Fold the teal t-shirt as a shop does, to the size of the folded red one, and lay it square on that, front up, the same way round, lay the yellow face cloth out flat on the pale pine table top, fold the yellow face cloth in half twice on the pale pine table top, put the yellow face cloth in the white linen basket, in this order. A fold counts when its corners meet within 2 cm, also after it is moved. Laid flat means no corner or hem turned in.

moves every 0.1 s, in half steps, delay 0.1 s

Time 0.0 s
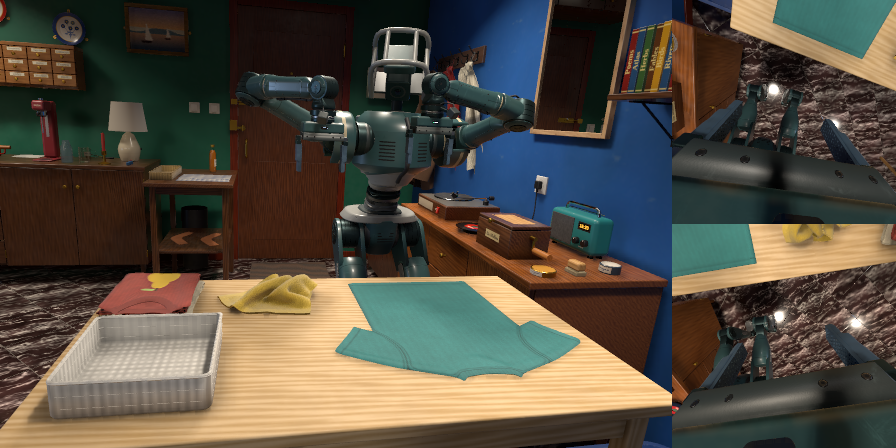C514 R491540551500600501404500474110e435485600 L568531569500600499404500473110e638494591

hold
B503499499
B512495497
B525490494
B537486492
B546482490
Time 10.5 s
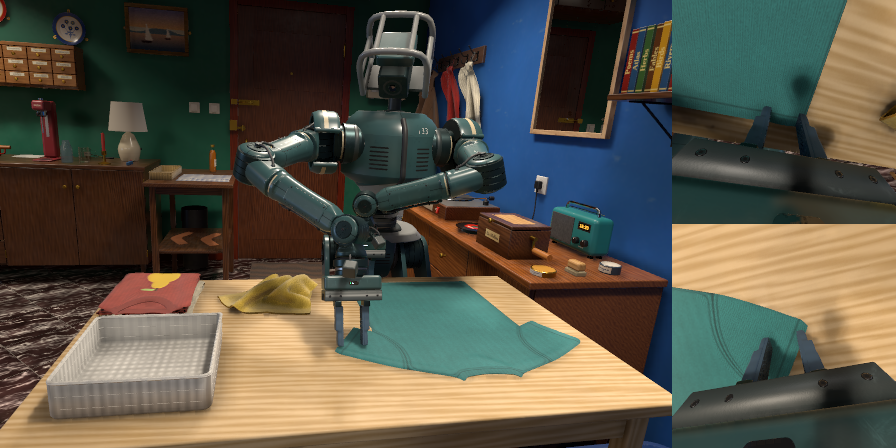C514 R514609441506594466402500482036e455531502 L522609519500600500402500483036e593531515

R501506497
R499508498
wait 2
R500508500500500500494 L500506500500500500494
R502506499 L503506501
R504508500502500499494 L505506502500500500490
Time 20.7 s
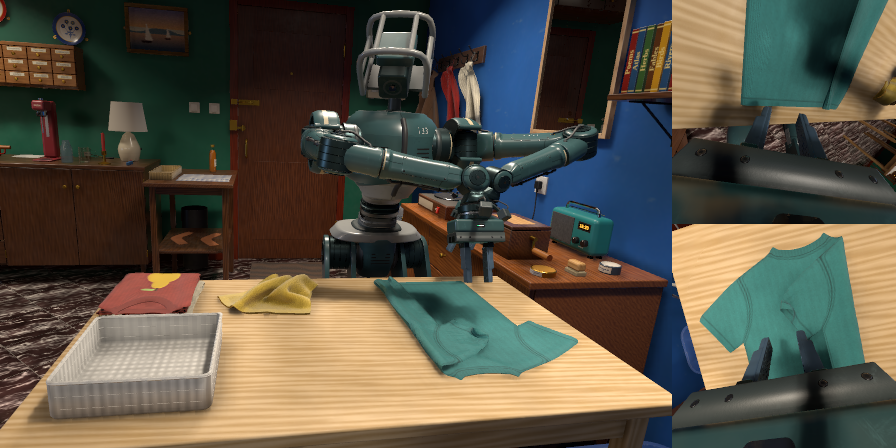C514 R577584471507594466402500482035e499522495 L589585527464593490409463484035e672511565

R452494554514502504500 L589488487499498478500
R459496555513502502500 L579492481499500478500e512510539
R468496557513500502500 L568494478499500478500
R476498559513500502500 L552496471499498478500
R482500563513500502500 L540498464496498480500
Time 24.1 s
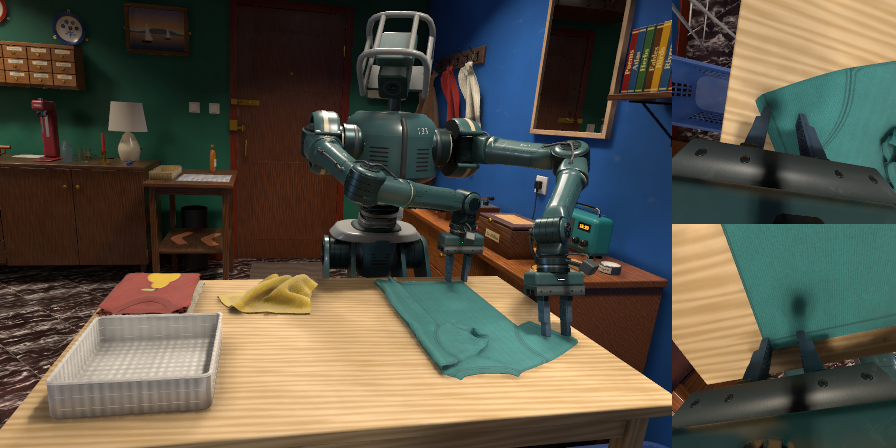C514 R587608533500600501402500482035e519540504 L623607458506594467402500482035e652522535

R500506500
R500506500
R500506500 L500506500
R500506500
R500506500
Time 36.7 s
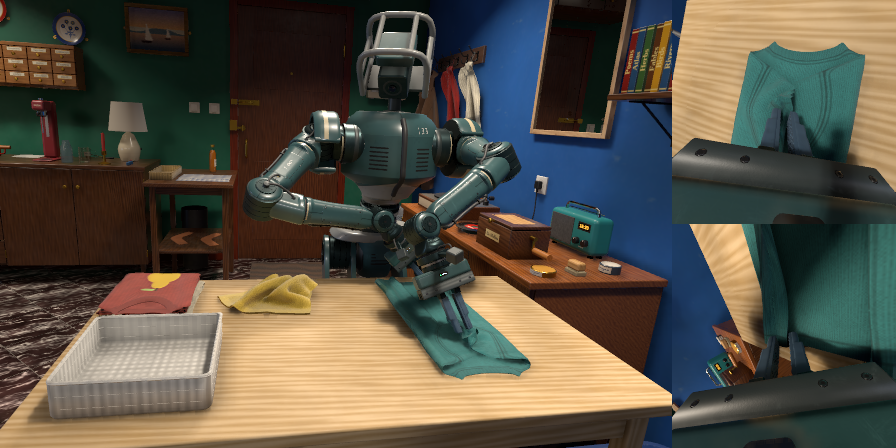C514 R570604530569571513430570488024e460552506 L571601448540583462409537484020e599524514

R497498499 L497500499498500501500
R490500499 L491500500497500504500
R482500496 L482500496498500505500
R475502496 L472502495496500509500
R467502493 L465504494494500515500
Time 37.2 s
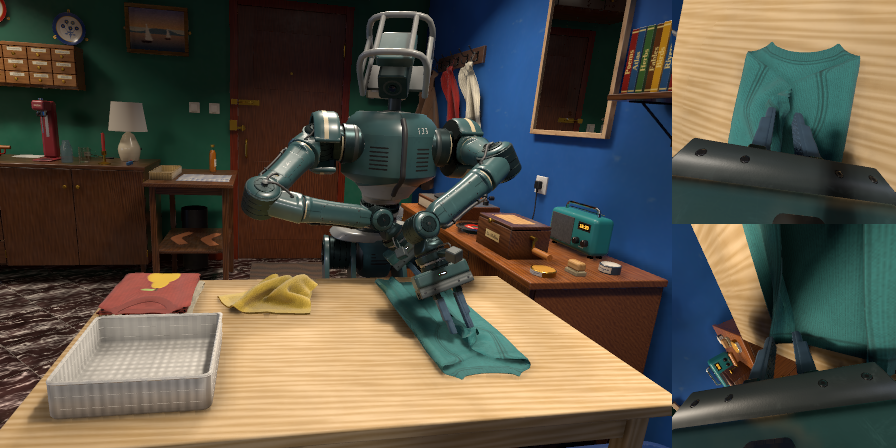C514 R567603530569571513430570488024e456550507 L568601447538584461407534483024e598524514

R459500493 L462502494494500517500
R457498492497500504500 L462500494493500520500
R458494491498500508503e472468504 L466498496494500522503
R460484490499500514500 L475482505498500522500
R464474488496500518500 L481462515501500522504
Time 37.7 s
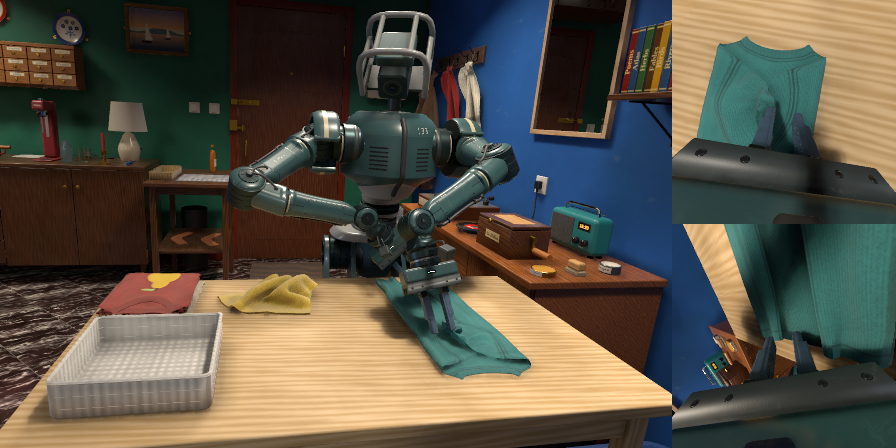C514 R556603527566574512427567487027e447543509 L558600446523587456403516482027e601524514

R468466488496500521500e496478497 L484448525504500523500e547458502
R471462489497500520503e500454488 L488444532505498522500
R470464491497500520500 L494450535508498514500
R470466491496500521500 L503460537510500506500
R469470494497500520500 L509464541513500502500
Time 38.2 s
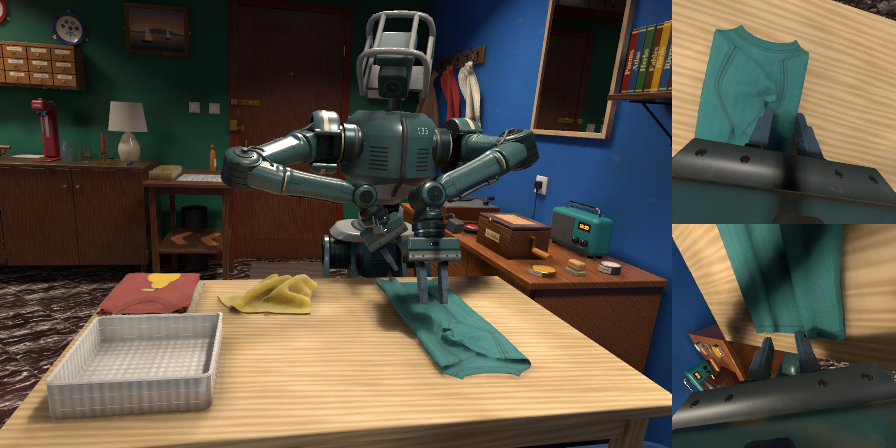C514 R548594525552585509417553485030e446533507 L555588453508591459402500481029e610515515

R469472494497500520503 L517464543513500502504
R470474496497500520500 L524466546512500500500
R472474495496500518500 L530470550512500500500
R472476495496500518500 L536472553511500503500
R472476495497500520500 L545472555511500503500
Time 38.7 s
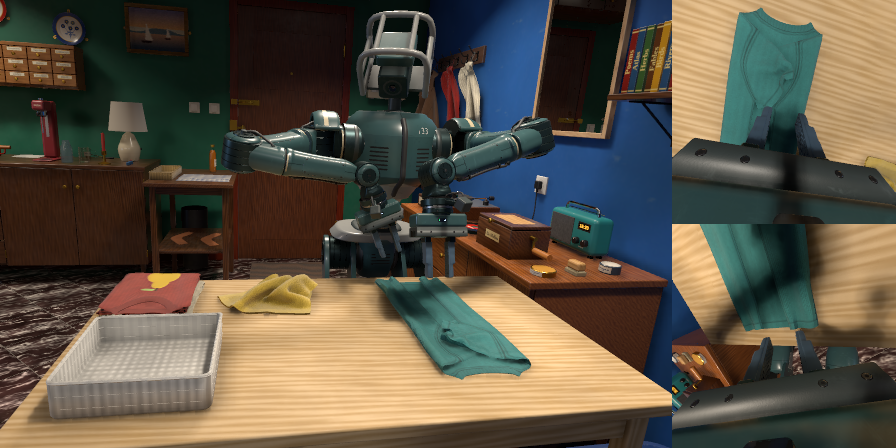C514 R539586523535594506408535483033e447523506 L561578467506595470402500482033e623507519

R475478496496500518500 L546478554510500501500
R477482497497500515503 L542482550509500500500
R483486498498500513500 L536488544509500500503
R487490498499500510500 L530492534507500501500
R492494498499500507500 L523496521
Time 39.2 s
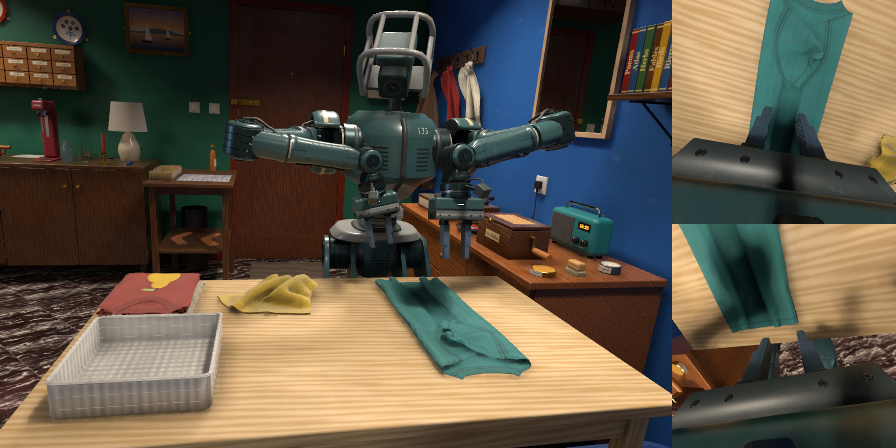C514 R533581522521598503404522483036e448518505 L571573480504597477402500482037e635504525

R495496498498500505500 L514498513503500501500
L506498506
hold
hold
hold
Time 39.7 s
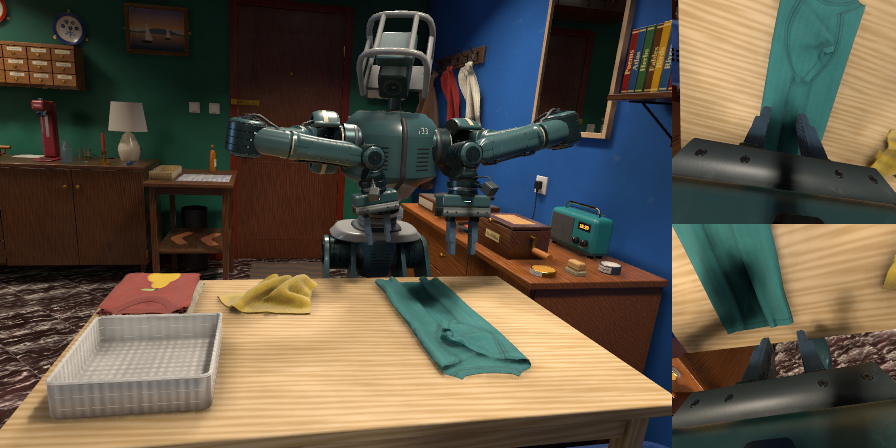C514 R532580521517598503403518483036e449516504 L575572483503598479402500482036e639503527

R500500496 L502502499500498500500
R500498491503504501500 L503502498503496501500
R497498483503510501500 L509500495503492501500
R498498476503514501500 L512500493504488503500
R498496467503516501500 L516500491505482504500
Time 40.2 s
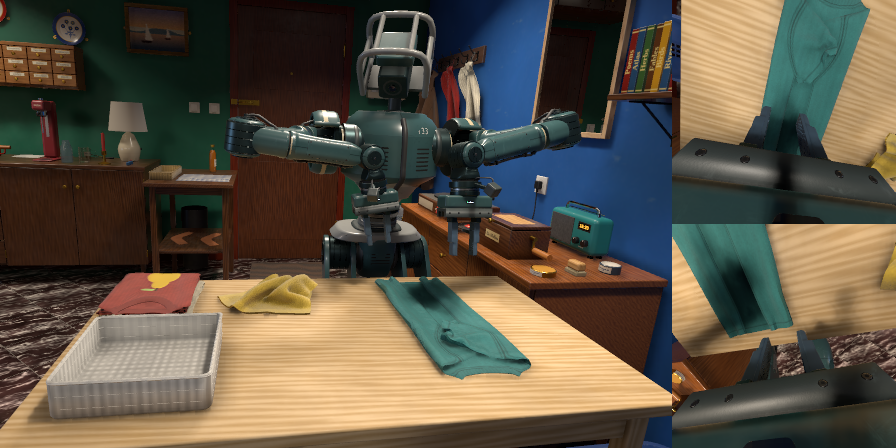C514 R532580519517598503402517488036e449516505 L576572482504598481403499478036e639504527

R498494460504520503500e495488503 L518502488505478504500
R499494453505526504500 L522502486507474505500
R499496448506528503500 L523502485508472507500e506502503
R499496445506530503500 L524502482507472505500
R499496448505530504500 L523504483507470505500
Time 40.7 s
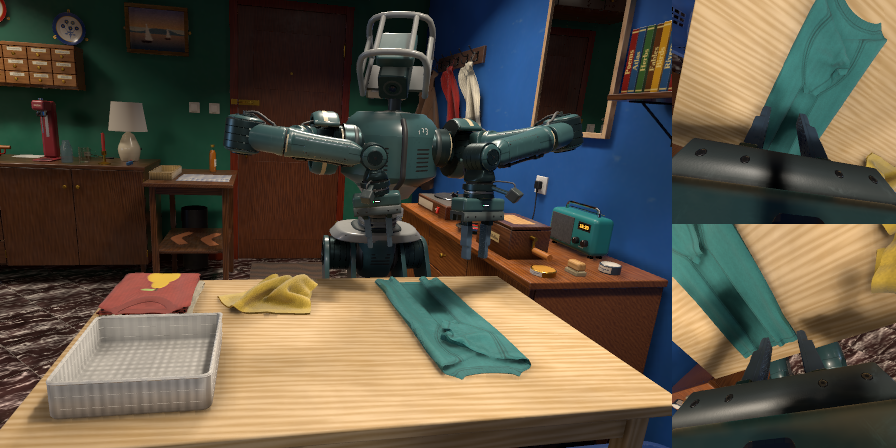C514 R531578505515599505402514514036e448515505 L582573478502599488412496453036e641505528

R500496447505530504500 L523506483508470507500
R500496447505530502500 L522506481508470507500
R501498449505530502500 L522506481508470507500
R502498451506530503500 L520506482507472505500
R504498450505530504500 L519506480507472505500
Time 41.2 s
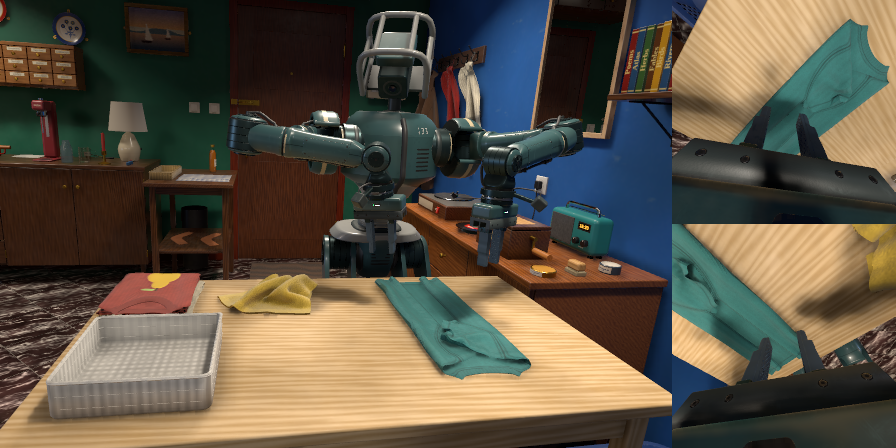C514 R531578492513599506408510539036e450515504 L588574474498600496427496432036e642508528

R505498451505528504500 L516508480507470505500
R505500451506528503500 L514508481508470507500
R505500451506530503500 L513506479507472508500
R506500453505530504500 L511506478506472506500
R507500455504530503500 L509508479507470505500
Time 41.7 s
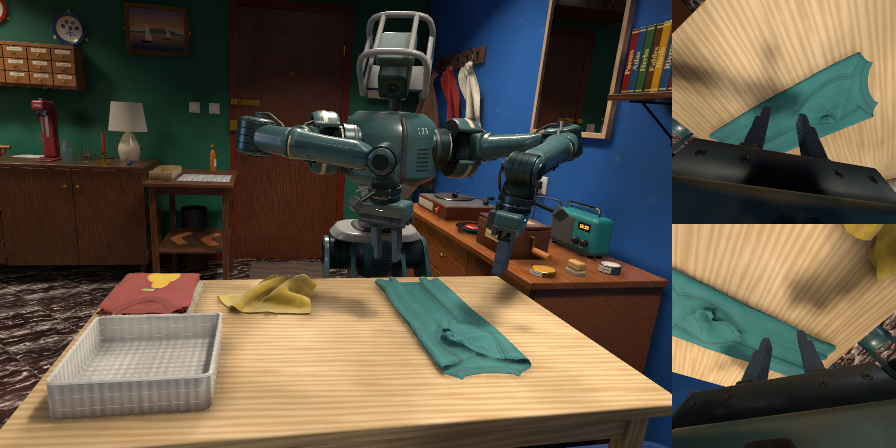C514 R533578477511599508425503566036e457515500 L592576468491600502451497413036e641511527

R507500455504530500500 L508508477508470507500
R507500455505528497500 L507508476507472508500
R509502454503528494500e513502495 L505510476503472510500
R509504454503528489500e508502498 L503508476500472512500
R510506456502528487500 L504510475498472513500e504506503
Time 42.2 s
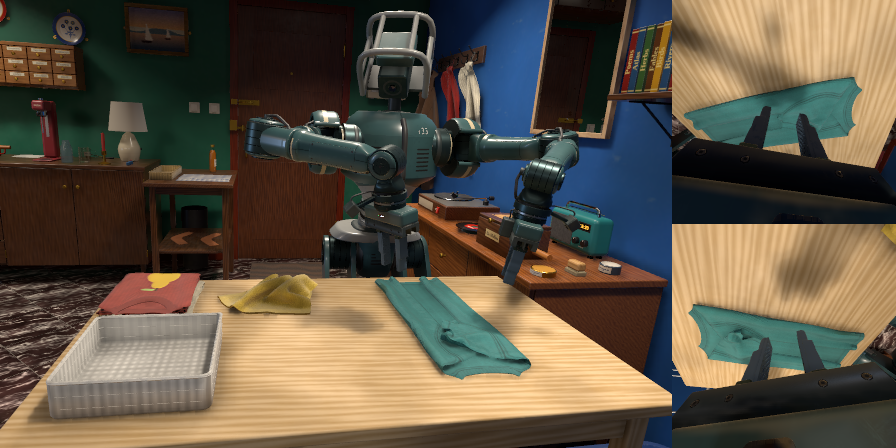C514 R535578466516598509443501582036e461516499 L594578462483598504475499403036e639515525

R511506455502526487500 L504510475498472513500e506508503
R513510454502526487500e509518495 L506508474498472513500e505514502
R514516456502528487500 L506514474498472513500e505518502
R512518456504528486500 L503514473498470513500e503512501
R512516456502528487500 L503514473498470513500e503512501
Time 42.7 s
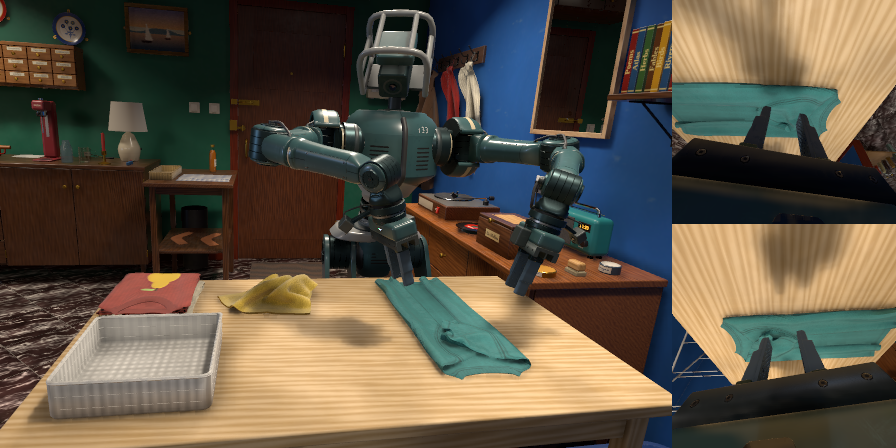C514 R538581453530595506467504594036e464519498 L595581455471596496502496400036e640518525

R514520460502528487500 L503516473498472513500e504518500
R516520459502528487500 L503516473498472513500
R515524462502528487500 L503518473498472513500
R518524462502528487500 L503518473498472513500
R517526465502526487500 L502520474498472513500
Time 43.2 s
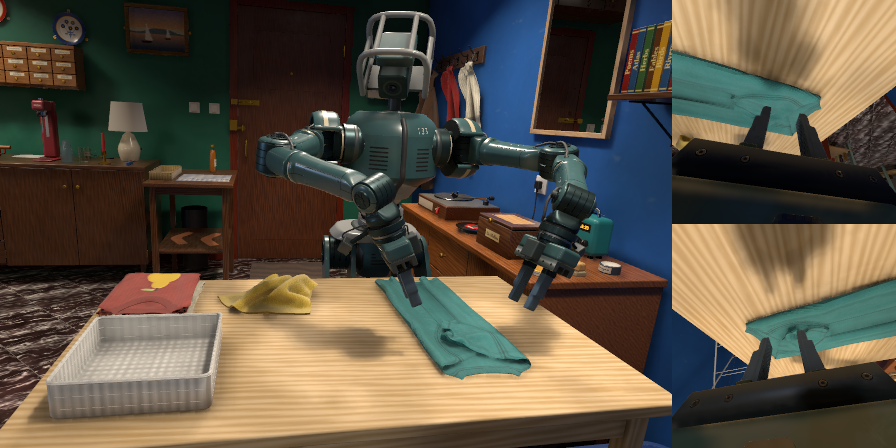C514 R542587442541591499494503600036e468525497 L596586447462591485529496404036e641523526

R516528466502528487500 L502524474498472513500
R517530470504528486500 L502526474500472512500
R519530473502526487500 L499528478500472512500
R522536478500524488500 L493532479497474511500
R525538484499522489500 L487538480493478508500
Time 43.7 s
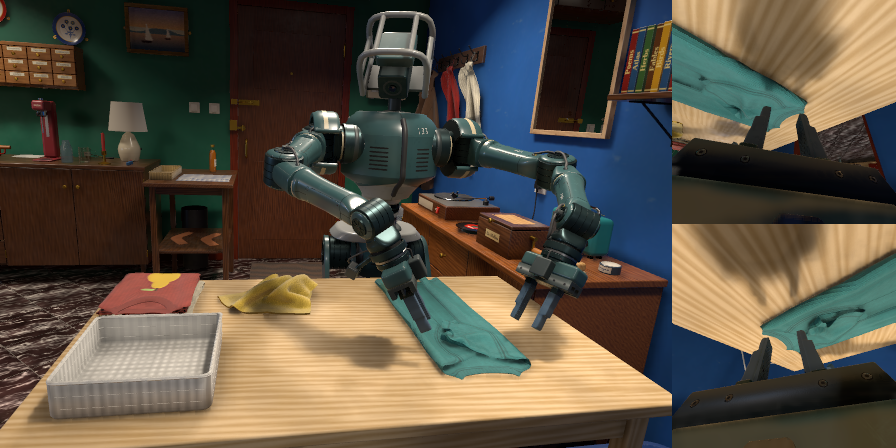C514 R548596434551585489522500598036e473534497 L596594440457585471556501417036e640530526

R524536489498518492500 L480538481494484506500
R522532495497514495500 L479534487496488505500
R514524497498508497500 L483524491497490504500
R508514498499504498500 L493514495497494504500
R503506498499502498500
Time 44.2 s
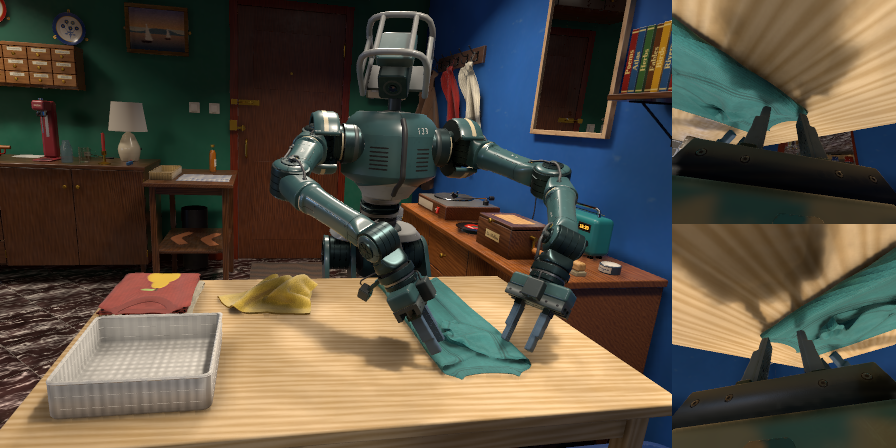C514 R553604432554582482533500594036e476538497 L592602436456582463565500424036e637535525

hold
L500500500
hold
R503500501500500500506 L499502498500500500505
R512504498 L487508493
R523508496498502501500 L477512488
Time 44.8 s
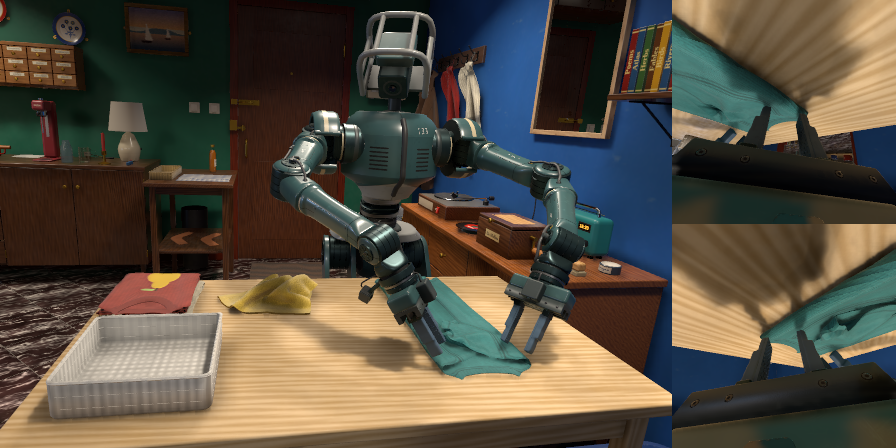C514 R554604432554582481533500594042e477539497 L592602436456582463565500424041e636536525

R521510497 L480510488
R508508498
R503506498 L500500500499500498500
R503504498
R504506500 L499502498
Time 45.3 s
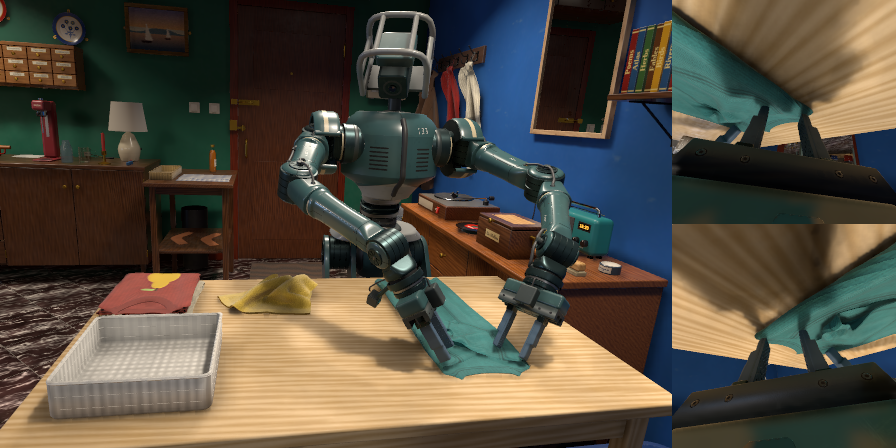C514 R558606431554582480534500594042e481540497 L588604434457582463565500424041e633537523

R503506498 L498506497
R503506498 L496506497
R503504498 L496506497
R503504498
R503506498 L497504499
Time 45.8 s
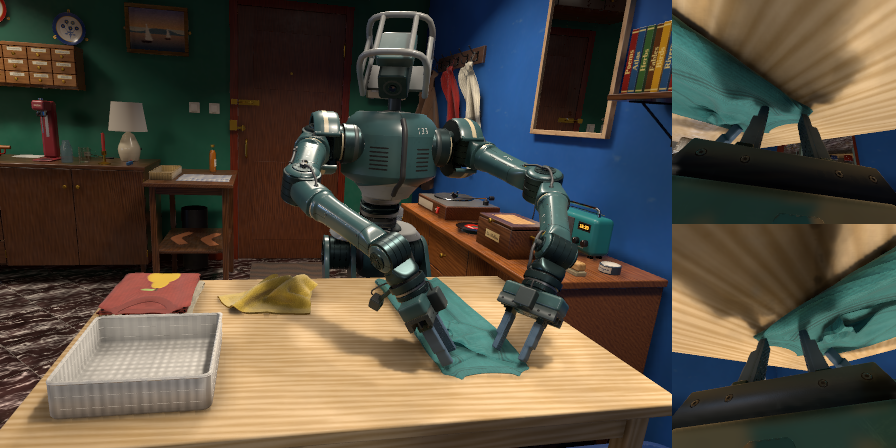C514 R559608431554582480534500594042e483541497 L588605433457582463565500424041e631538523

R503506498 L499504498
R503506498 L499504498
R504506500 L497504499
L497504499
hold
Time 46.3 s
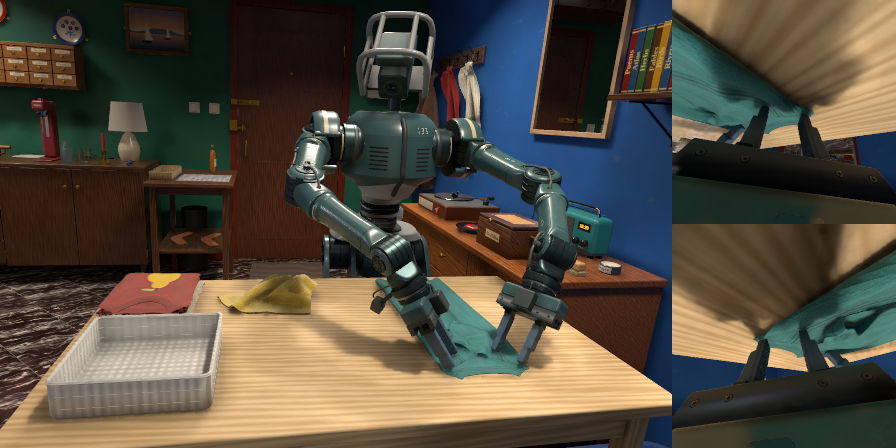C514 R559609430554582480534500594042e484542497 L587605433457582463565499424041e630538523

R500504500 L500504500
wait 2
R502506499
L499506498
hold
R502508499
L497506499
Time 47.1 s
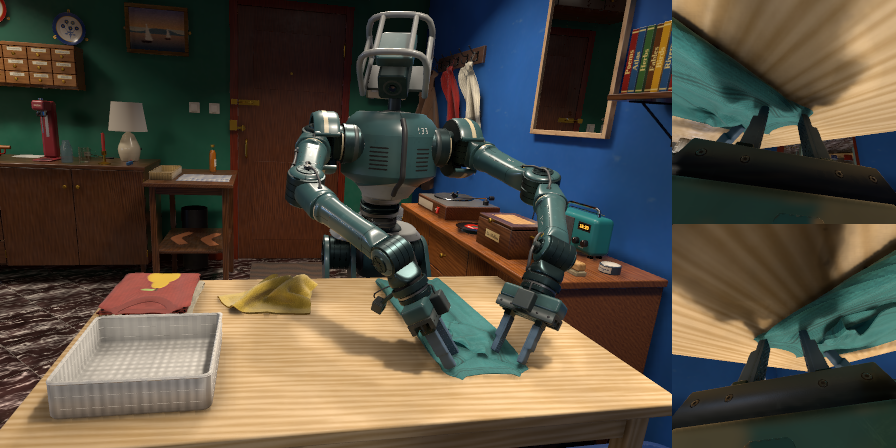C514 R560609430554582480534501594042e485542497 L587605433457582462565499424041e630539523

L497508499
hold
R501510502 L497508502
R502510503501500502494 L496508505503500501494
R503510505 L496508505
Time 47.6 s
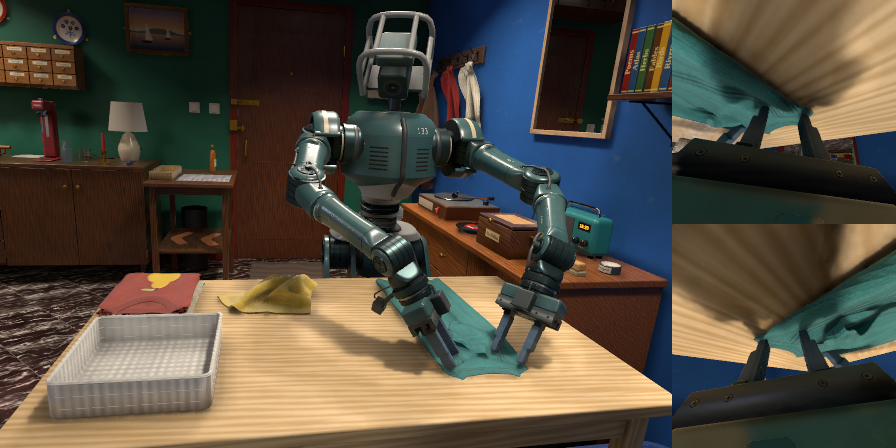C514 R560609430554582480534501594042e485542497 L587606433457582462565499424042e630539522

R504510507501500502490 L496508505503500501490
L496508505
R500510504500500500494 L496510505502500499497
L496510505
R500510504501500502494 L496510505502502499493
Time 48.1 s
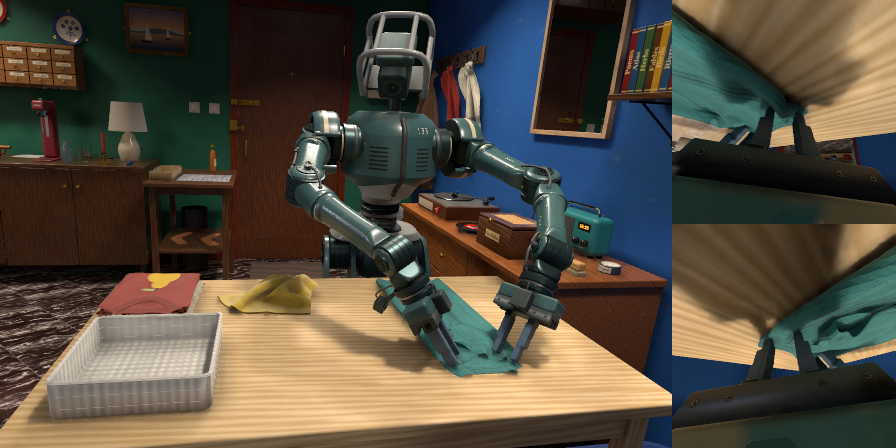C514 R561609432554582480534501594026e484542497 L586606434457582462565499424026e631538523

L496510505
R500512504501500502495 L497510506503500501495
R501512506 L497510506
R500512504501500502494 L496510505502500499495
R501512506 L494512506
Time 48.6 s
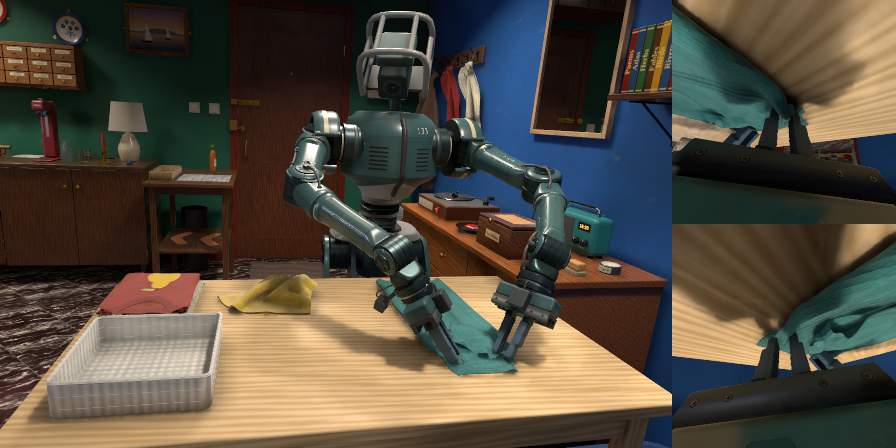C514 R561609433554582480534501594012e484542497 L585606434457582462565499424011e631538523

R500512504501500502497 L497512506503500501496
R501512506 L497510506
L497512506
hold
L497512504
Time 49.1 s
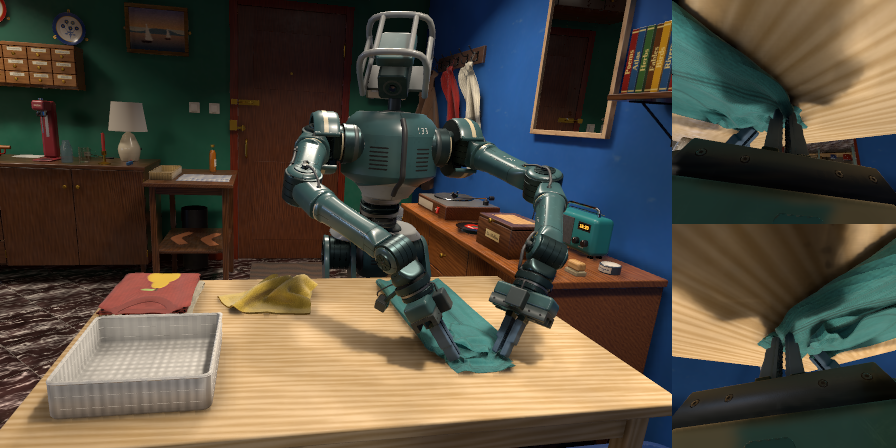C514 R562609433554581479534501594006e483541497 L584606435457582462565499424005e632538523

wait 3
R501514502
hold
R500512504
hold
hold
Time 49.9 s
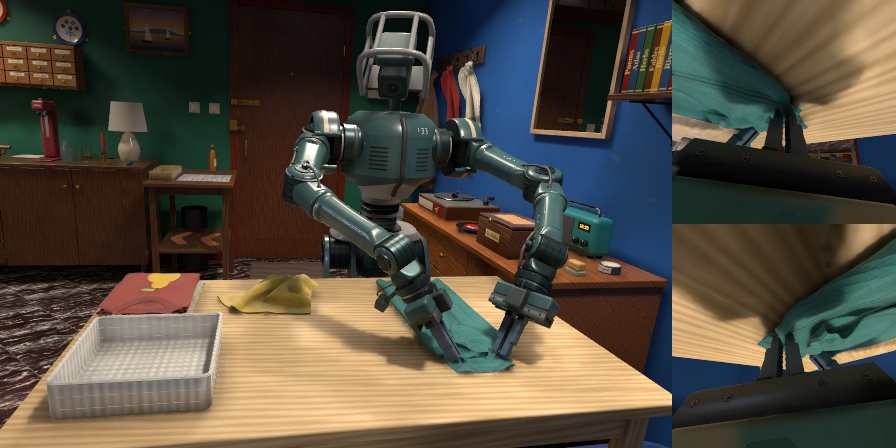C514 R562609433554582479534501594006e483541497 L584606435457582462565499424005e632538523

L497514502
L497512504
L497512504
hold
hold
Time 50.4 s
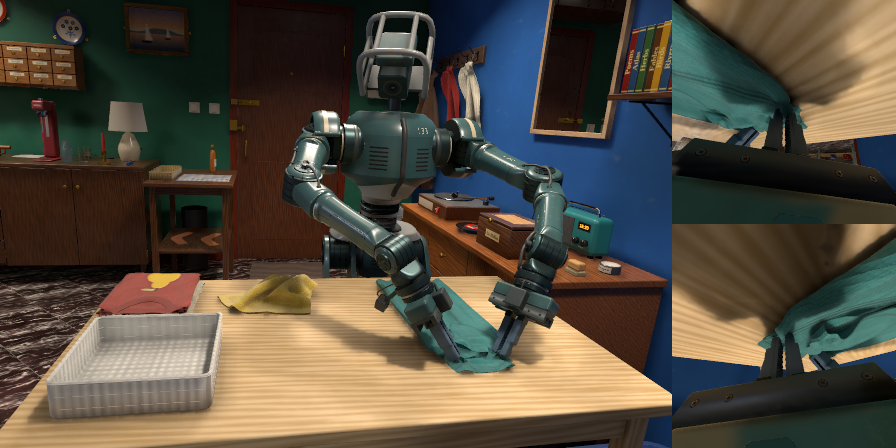C514 R562609433554582479534501594006e483541497 L584606435457582462565499424005e632538523

R501514502
hold
R499512503
hold
hold
R501514502 L499512503502502499500
hold
R499512503
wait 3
R501514502
hold
R499512503
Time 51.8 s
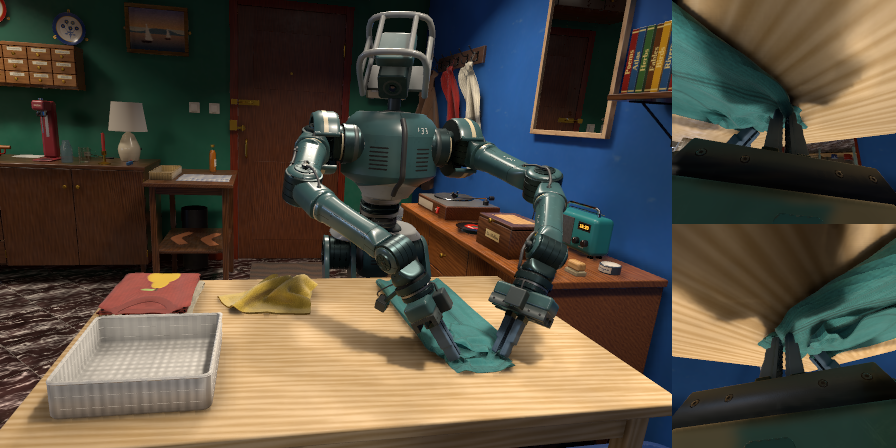C514 R562609433554582480534501594006e483541497 L584606435457582462565499424005e632538523

hold
hold
R501514502
hold
R499512503
hold
hold
R501514502
hold
R499512503
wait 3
R501514502
hold
R499512503
hold
L497514504
R501514502
L499512503
R499512503
hold
